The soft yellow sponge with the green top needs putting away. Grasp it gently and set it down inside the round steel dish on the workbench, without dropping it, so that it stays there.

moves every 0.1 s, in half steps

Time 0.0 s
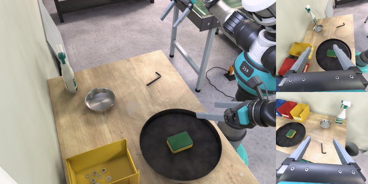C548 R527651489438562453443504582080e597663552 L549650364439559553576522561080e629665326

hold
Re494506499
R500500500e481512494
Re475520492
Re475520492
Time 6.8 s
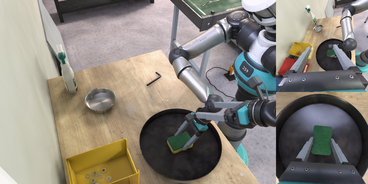C548 R537730384453586482464500593058e540672455 L549650364439559553576522561080e629665326

R490434506
R480420514
R457422527
R433436540500500502500
R417460551
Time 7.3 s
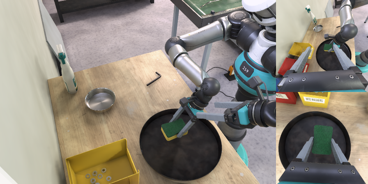C548 R528711389452586482465500594058e535662463 L549650364439559553576522561080e629665326

R407480555
R405492556500500502500
R403498556
R405502558500500502500
R405502558
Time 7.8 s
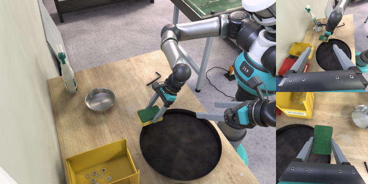C548 R505709404451585481464500593058e532660483 L549650364439559553576522561080e629665326

R405500556498500502500
R403500556e503490548
R405500556500500502500
R405498556500500502500
R405500554
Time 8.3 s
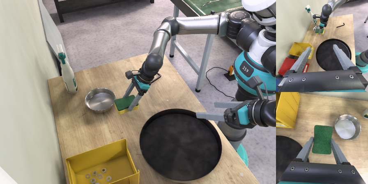C548 R477709421450585481464500593058e533658494 L549650364439559553576523561080e630664326

R403500556500500502500
R405500554497500503500
R405502554
R412508552
R422514544
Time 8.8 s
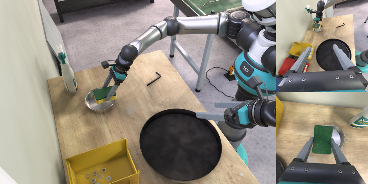C548 R453710437449584480465501593058e533658494 L549650364439559553576523561080e630664326

R444526530500500502500
R467532517
R486522507
hold
R500500500
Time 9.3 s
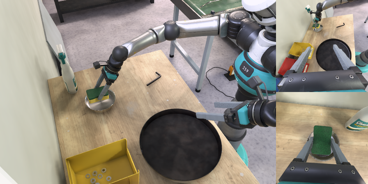C548 R445715443449583480464501593058e532661489 L549650364439559553576522561080e630664326

hold
R502502502
R504510509
R509520516
R507536514
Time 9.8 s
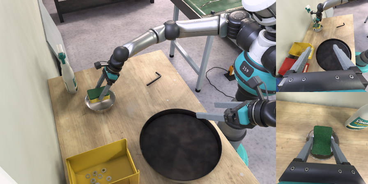C548 R446717444448583480465500594058e533662491 L549650364439559553576522561080e630664326

R505548507
R502544502
R500534500
R500520500
R500512500500500500522
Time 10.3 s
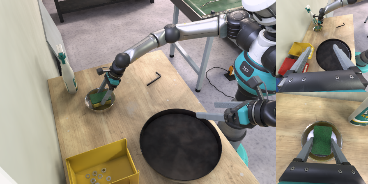C548 R446727445448583480465500593058e534666491 L549650364439559553576522561080e630664326

R500506500
hold
hold
hold
hold
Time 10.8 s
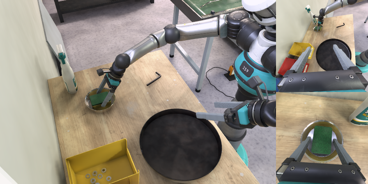C548 R446728445448583480465500593080e534667491 L549650364439559553576522561080e630664326

R503482503
R509464506
R517442508
R524428512500500498500
R528420513
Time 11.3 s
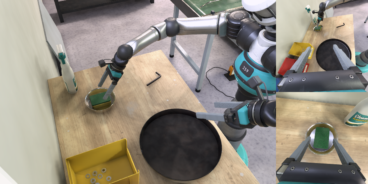C548 R450714447449583480465500594080e534662498 L549650364439559553576522561080e630664326

R530422513
R528432513
R522448511
R513472507
hold
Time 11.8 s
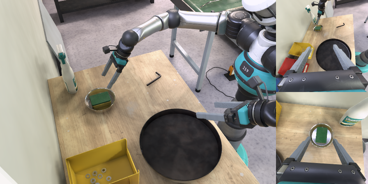C548 R456701449449584480465501594080e536655506 L549650364439559553576522561080e630664326

hold
hold
hold
hold
hold
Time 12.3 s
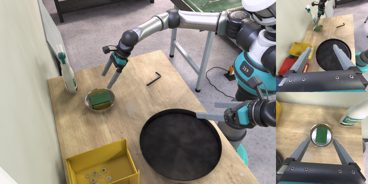C548 R456701449449584480465501594080e536655505 L549650364439559553576522561080e630664326

hold
hold
hold
hold
hold
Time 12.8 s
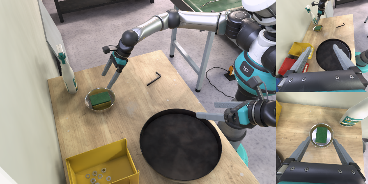C548 R456701449449584480465501594080e536655505 L549650364439559553576522561080e630664326

done
